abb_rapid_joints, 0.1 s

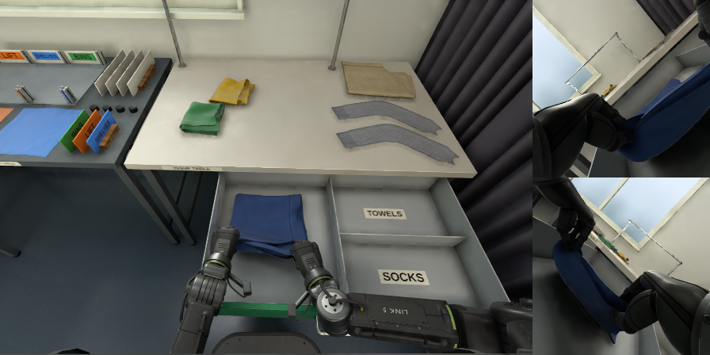R joints 19 43 -87 113 -51 -60 98, 367 -77 742, 48 14 -86, 83 24 50, 1, tips 14 26 104, 18 39 104, 3 40 106, -10 38 103, -23 40 92. L joints -27 -4 -13 110 -22 -18 13, 405 86 744, 50 -6 -87, -86 11 -50, 0, tips 14 -30 104, 18 -43 106, 4 -42 106, -11 -38 102, -24 -40 92. Torso joints 730. Base. Head 0 53. Camera 126 -1 1392, 60 0 -80, 0 -100 0
T_ROB_R: MoveAbsJ [19.2,43.3,-87.4,113.5,-51.3,-60.5,98.0], vmax, fine, tool0;
T_ROB_R: g_MoveTo 0.6;
T_ROB_R: Set_thumb [13.7,25.9,103.8];
T_ROB_R: Set_index [17.7,38.6,104.3];
T_ROB_R: Set_middle [2.8,39.7,106.1];
T_ROB_R: Set_ring [-10.0,38.4,102.5];
T_ROB_R: Set_little [-22.9,39.9,92.0];
T_ROB_L: MoveAbsJ [-27.3,-4.1,-13.5,110.4,-21.6,-17.8,12.6], vmax, fine, tool0;
T_ROB_L: g_MoveTo 0.0;
T_ROB_L: Set_thumb [13.6,-29.8,104.5];
T_ROB_L: Set_index [18.3,-42.8,105.7];
T_ROB_L: Set_middle [3.6,-41.5,106.4];
T_ROB_L: Set_ring [-10.5,-37.9,101.7];
T_ROB_L: Set_little [-23.5,-40.0,91.9];
Set_torso [730.3];
Set_base [0.0,0.0,0.0];
Set_head [-0.1,52.8];

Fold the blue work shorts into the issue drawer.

T_ROB_R: MoveAbsJ [19.1,43.3,-87.6,113.5,-48.8,-60.3,96.7], vmax, fine, tool0;
T_ROB_R: g_MoveTo 0.0;
T_ROB_R: Set_thumb [16.7,54.6,90.9];
T_ROB_R: Set_index [15.1,22.7,95.7];
T_ROB_R: Set_middle [4.7,29.1,99.6];
T_ROB_R: Set_little [-22.8,39.9,92.0];
T_ROB_L: MoveAbsJ [-27.5,-3.7,-13.9,110.1,-21.4,-19.7,12.9], vmax, fine, tool0;
T_ROB_L: Set_thumb [16.9,-61.7,87.7];
T_ROB_L: Set_index [15.9,-23.6,95.6];
T_ROB_L: Set_middle [4.2,-30.8,99.3];
T_ROB_L: Set_ring [-10.5,-38.7,102.6];
T_ROB_L: Set_little [-23.4,-40.5,91.9];
Set_base [-0.1,0.0,0.0];
